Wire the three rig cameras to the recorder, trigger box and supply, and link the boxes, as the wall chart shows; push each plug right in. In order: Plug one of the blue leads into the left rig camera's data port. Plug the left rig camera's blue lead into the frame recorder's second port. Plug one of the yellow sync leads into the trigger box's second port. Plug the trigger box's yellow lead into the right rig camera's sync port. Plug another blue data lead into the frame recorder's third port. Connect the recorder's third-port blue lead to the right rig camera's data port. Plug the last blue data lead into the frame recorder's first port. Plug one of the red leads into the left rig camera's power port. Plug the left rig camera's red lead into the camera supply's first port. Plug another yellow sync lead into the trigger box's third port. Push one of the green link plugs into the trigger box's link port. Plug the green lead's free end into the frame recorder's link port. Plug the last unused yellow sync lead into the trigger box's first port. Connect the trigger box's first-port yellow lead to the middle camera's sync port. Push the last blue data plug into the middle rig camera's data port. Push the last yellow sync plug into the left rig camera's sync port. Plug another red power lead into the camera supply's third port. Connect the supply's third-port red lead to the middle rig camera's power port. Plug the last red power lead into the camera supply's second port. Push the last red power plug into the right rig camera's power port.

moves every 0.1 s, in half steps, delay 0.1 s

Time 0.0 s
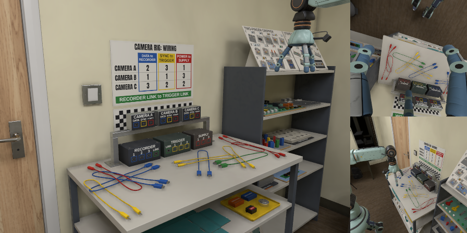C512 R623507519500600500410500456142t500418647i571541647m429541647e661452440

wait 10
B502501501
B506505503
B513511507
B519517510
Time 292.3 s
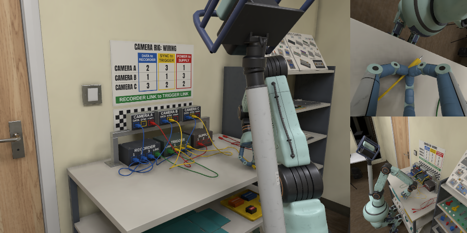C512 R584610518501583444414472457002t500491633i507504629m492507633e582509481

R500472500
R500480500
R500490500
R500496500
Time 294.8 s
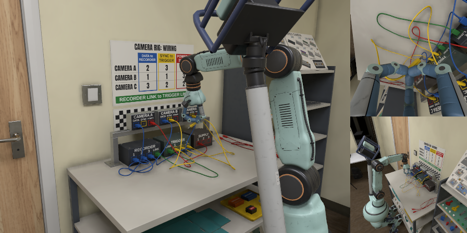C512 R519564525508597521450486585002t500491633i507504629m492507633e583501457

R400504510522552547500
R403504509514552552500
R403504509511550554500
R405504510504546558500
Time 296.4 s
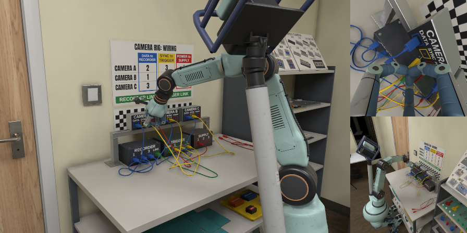C512 R471570534464581546544471585002t500491633i507504629m492507633e570505464

R494504515498502499500
R492504514
R495504509498500499500
R500502504
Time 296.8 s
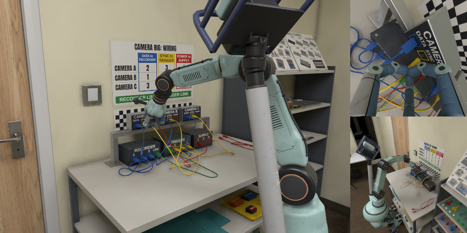C512 R469571537465582546545472585002t500491633i507504629m492507633e567506466

R500504504
R500506504
R500504504
R500502504
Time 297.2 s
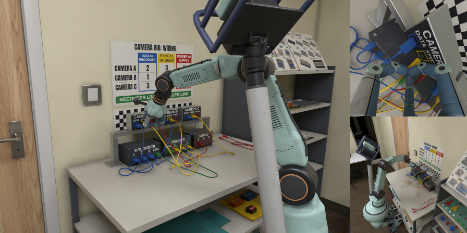C512 R469572538465582545544472585002t500491633i507504629m492507633e567507466

R497500505
R494500506
R494500506
R494500506i499499500
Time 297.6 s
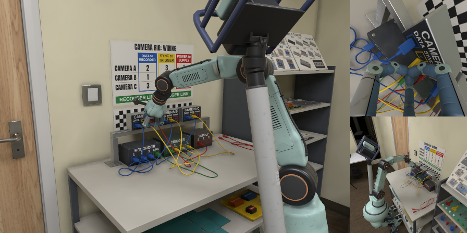C512 R469572539465582545544472585002t500491633i506504629m492507633e566507467

Rt500505497i498499500m506495495
Rt500506496i498499499m507494494
hold
hold
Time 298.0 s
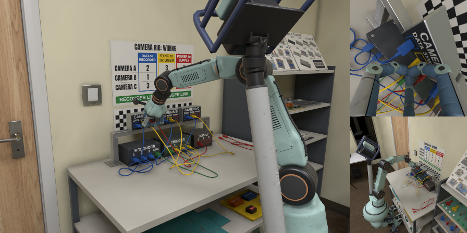C512 R468572539465582545544472585002t500491633i506504629m492506633e565507467

R495500504i497498498m508494493
R493500508t500508495i496497497m509493492
R491500511i495497497m510493492
R490500513
R489502515
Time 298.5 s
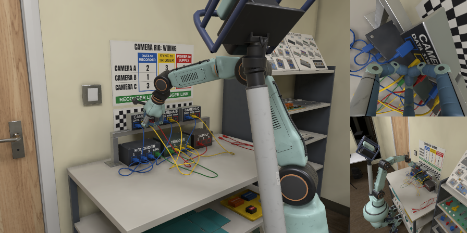C512 R468571539465582545544472585001t500491633i506503629m492506633e565508468

R488502516
R488502516
R488502516
R488502516
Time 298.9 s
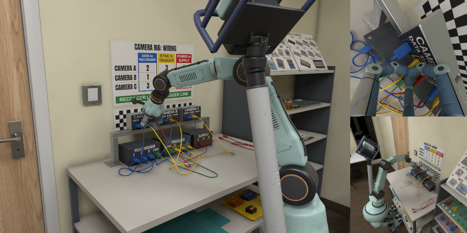C512 R467571541465582545544472585001t500490633i505503629m491505633e563509468

hold
hold
R495504509
R498504503
R503504499
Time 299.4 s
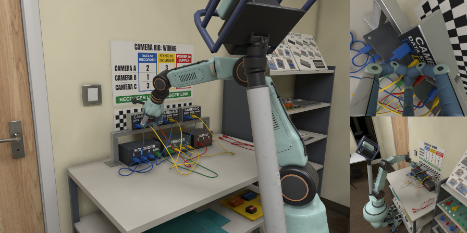C512 R467571541465582545544472585002t500490633i505503629m490505633e563509468

R504504498m511494492
R504502498t500504496i499500499m506495494
R504500498t500497498i505503501m499499497
R505498496t500492499i509505503m494502499
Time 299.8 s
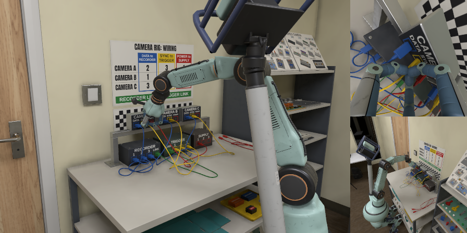C512 R467572540465582545544472585001t500491633i506503629m492506633e564508468

R506494494t500492501i509505504m493503500
R507488492m494503501
R507482492i502501501m497501501
R507474492m499500500
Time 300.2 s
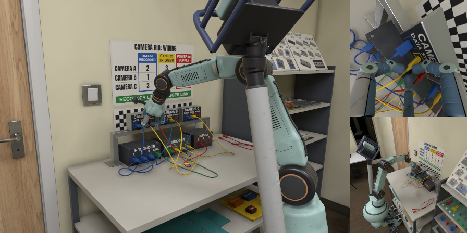C512 R468570539465582545544472585017t500483633i514508633m486508632e566507467

R507472492
R503482495
R501492498
hold
